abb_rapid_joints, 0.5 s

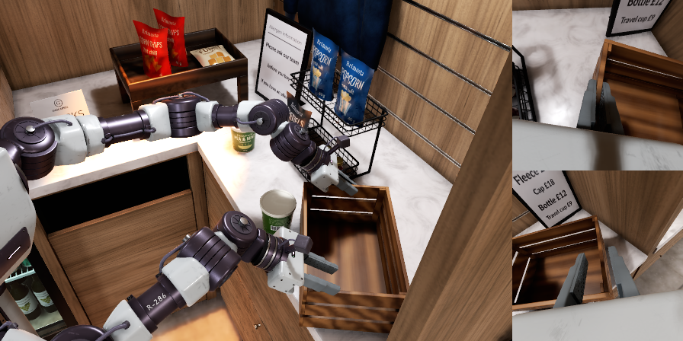R joints 77 -14 -69 59 -35 -61 -84, 714 225 174, 84 23 -50, 26 -96 0, 36. L joints 64 60 -48 72 -50 -29 -90, 710 539 120, 74 19 -64, 24 -97 0, 8. Torso joints 793. Camera 721 -264 868, -24 71 -66, 95 33 0
T_ROB_R: MoveAbsJ [77.1,-14.1,-69.0,59.3,-34.7,-61.2,-84.0], vmax, fine, tool0;
T_ROB_R: g_MoveTo 36.0;
T_ROB_L: MoveAbsJ [63.7,59.9,-47.8,71.5,-49.8,-29.2,-90.3], vmax, fine, tool0;
T_ROB_L: g_MoveTo 7.6;
Set_torso [793.2];

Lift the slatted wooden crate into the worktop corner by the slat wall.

T_ROB_R: MoveAbsJ [76.3,-16.8,-76.4,48.7,-25.9,-53.3,-86.3], vmax, fine, tool0;
T_ROB_R: g_MoveTo 29.0;
T_ROB_L: MoveAbsJ [63.8,60.0,-47.8,71.5,-50.0,-28.7,-90.6], vmax, fine, tool0;
T_ROB_L: g_MoveTo 0.3;
